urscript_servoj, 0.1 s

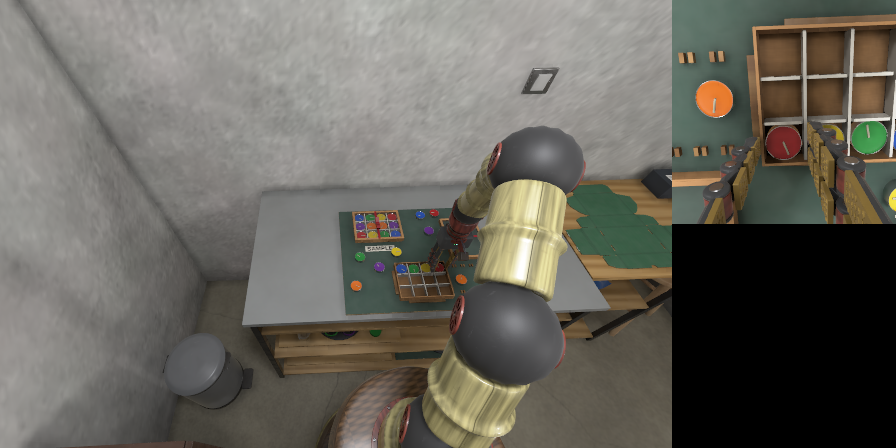R joints 40 26 33 91 1 30 -25, 463 -353 53, 0 1 -100, 27 96 1, 46. Torso joints 236. Base. Camera 50 162 943, 60 -20 -77, -31 -95 0
servoj([0.6901, 0.4521, 0.5708, 1.5913, 0.0188, 0.5262, -0.4364])
rq_move(166)
set_torso([0.236])
set_base([0.000, 0.000, 0.0000])

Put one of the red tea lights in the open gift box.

servoj([0.6607, 0.4010, 0.5603, 1.6221, 0.0172, 0.5560, -0.4055])
rq_move(154)
